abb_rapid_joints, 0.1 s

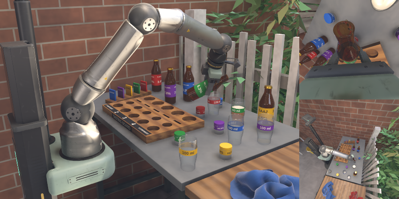R joints 34 34 34 86 8 64 19, 608 -17 146, 6 43 -90, -46 -79 -41, 57. Torso joints 413. Base. Camera -235 -1000 522, 47 83 -32, 86 -50 -3
MoveAbsJ [34.5,34.2,34.0,85.7,8.2,63.9,19.2], vmax, fine, tool0;
g_MoveTo 57.2;
Set_torso [412.7];
Set_base [0.0,0.0,0.0];

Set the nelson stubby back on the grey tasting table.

MoveAbsJ [30.7,29.1,32.5,90.7,4.6,55.7,22.6], vmax, fine, tool0;
g_MoveTo 47.9;
